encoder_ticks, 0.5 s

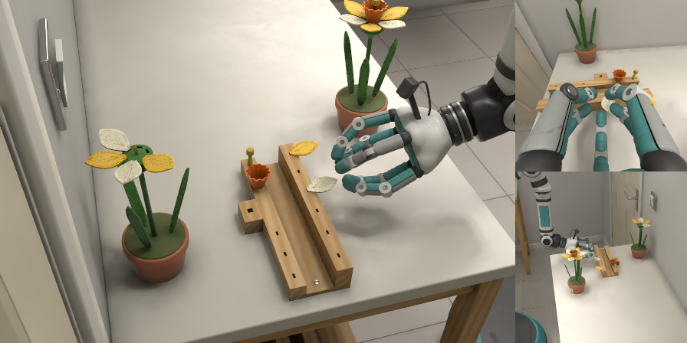R joints 6 62 120 2 -69 144, 639 -65 96, 91 -12 -40, -40 -54 -74, 30, tips 0 -23 147, 22 -7 146, 13 19 147, -13 19 147, -22 -7 146. Torso joints 807. Base. Camera 945 543 704, -20 -71 -68, -96 27 0
2112,2756,3417,2072,1264,3688,30,0,-23,147,22,-7,146,13,19,147,-13,19,147,-22,-7,146,807,0,0,2048

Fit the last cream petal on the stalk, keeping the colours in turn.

2209,2812,3394,1893,1241,3670,30,0,-23,146,22,-7,146,13,19,146,-13,18,147,-22,-7,146,807,0,0,2048
